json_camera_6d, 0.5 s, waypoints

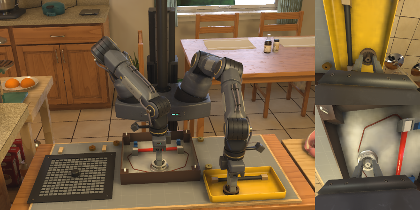R 6 209 1371, 2 90 44, -6 -44 90, 28. L 256 277 1246, 2 90 44, 6 44 -90, 28. Base. Camera 1592, -2 -90 -44
{"right": {"position": [0.006, 0.209, 1.371], "rotation": [-0.998, 0.039, -0.043, -0.055, -0.436, 0.898], "gripper": 0.028}, "left": {"position": [0.256, 0.277, 1.246], "rotation": [0.998, -0.041, 0.042, 0.056, 0.437, -0.897], "gripper": 0.028}, "base": [0.000, 0.000, 0.000]}

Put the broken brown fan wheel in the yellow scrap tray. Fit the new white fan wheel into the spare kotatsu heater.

{"right": {"position": [0.005, 0.196, 1.367], "rotation": [-0.998, 0.038, -0.043, -0.056, -0.437, 0.898], "gripper": 0.028}, "left": {"position": [0.253, 0.259, 1.244], "rotation": [0.998, -0.041, 0.042, 0.056, 0.437, -0.898], "gripper": 0.028}, "base": [0.000, 0.000, 0.000]}
